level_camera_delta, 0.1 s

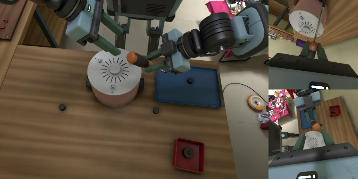R -21 364 293, 66 75 -3, -6 1 -100, 56. L 77 465 288, -67 74 1, 11 12 -99, 26. Base. Camera 730, 6 92 40, 100 -7 0

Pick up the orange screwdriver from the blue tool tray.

R500500500 L487488500488515505485 B500500500
